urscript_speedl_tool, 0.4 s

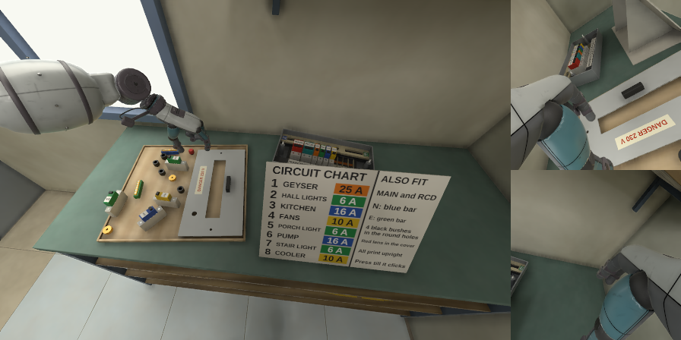R 565 213 245, 0 100 0, 54 0 84, 119, tips 21 -14 152, 30 130 154, 6 130 155. L -219 499 496, 0 100 1, -100 0 -9, 46, tips 22 -12 153, 21 -103 155, 8 -54 92. Base. Head 3 52. Camera 623, 0 79 62, 100 0 0

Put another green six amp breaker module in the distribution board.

speedl(in_tool([0.000, 0.000, 0.000, 0.00, 0.00, 0.00]), a=5) # right
rq_move(0) # right
set_thumb([0.000, 0.000, 0.000]) # right
set_index([0.000, 0.000, 0.000]) # right
set_middle([0.000, 0.000, 0.000]) # right
speedl(in_tool([-0.005, 0.183, 0.029, 0.00, -0.01, 0.43]), a=5) # left
rq_move(156) # left
set_thumb([0.000, 0.000, 0.000]) # left
set_index([0.000, 0.000, 0.000]) # left
set_middle([0.000, 0.000, 0.000]) # left
set_base([0.000, 0.000, 0.000])
set_head([0.00, 0.00])
